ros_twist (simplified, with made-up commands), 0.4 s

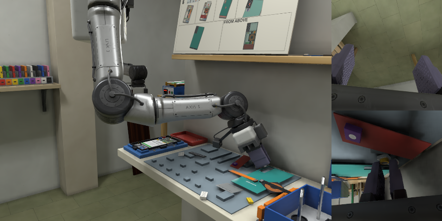R 470 -462 26, 46 -30 -84, 54 84 -1, 12. L 140 235 49, 0 0 -100, 0 100 0, 94. Base. Camera 122 -1128 314, 11 97 -21, 99 -11 1

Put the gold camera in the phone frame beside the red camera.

right_twist: {linear: {x: -0.020, y: 0.023, z: 0.057}, angular: {x: 0.01, y: 0.01, z: 0.09}}
right_gripper: {position: 0.009}
left_twist: {linear: {x: 0.000, y: 0.000, z: 0.000}, angular: {x: 0.00, y: 0.00, z: 0.00}}
left_gripper: {position: 0.094}
cmd_vel: {linear: {x: 0.000, y: 0.000}, angular: {z: 0.000}}
